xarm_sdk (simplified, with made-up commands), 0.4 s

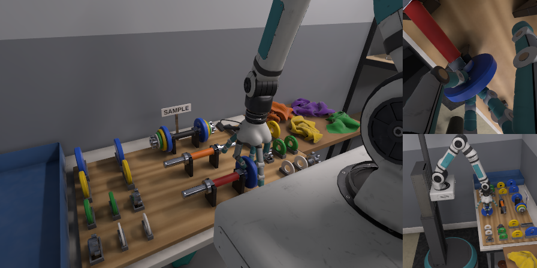R 439 -83 121, 0 2 -100, 1 -100 -2, 15, tips 0 -18 147, 91 -30 145, 8 12 147, -8 12 147, -91 -30 145. Base. Camera -9 324 561, 76 -41 -50, -46 -89 1
arm.set_servo_cartesian([439.1, -83.4, 120.6, -179.0, -0.1, 0.7])
arm.set_gripper_position(83)
arm.move_thumb(0.0, -18.1, 146.7)
arm.move_index(91.4, -30.1, 144.6)
arm.move_middle(7.6, 12.3, 146.9)
arm.move_ring(-7.7, 12.3, 146.9)
arm.move_little(-91.4, -30.1, 144.6)
base.move(0.0, 0.0, 0.0)

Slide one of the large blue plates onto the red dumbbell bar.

arm.set_servo_cartesian([438.7, -83.5, 127.6, -179.0, 0.0, 0.7])
arm.set_gripper_position(223)
arm.move_thumb(0.0, -31.4, 146.0)
arm.move_index(104.4, -34.1, 136.6)
arm.move_middle(17.4, 23.9, 146.1)
arm.move_ring(-17.3, 23.9, 146.2)
arm.move_little(-104.4, -34.1, 136.6)
base.move(-0.1, -0.2, 0.0)
